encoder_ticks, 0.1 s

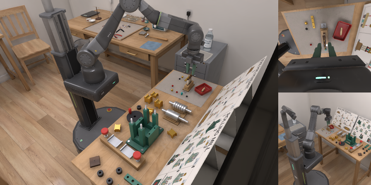R joints -22 51 58 0 72 -59, 667 176 120, 0 0 -100, 99 -16 0, 22. Torso joints 413. Base. Camera 900 -751 753, -42 64 -64, 87 49 -7
1797,2623,2703,2048,2867,1379,22,413,0,0,2048

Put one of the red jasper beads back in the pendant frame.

1811,2594,2739,2048,2861,1365,22,413,0,0,2048
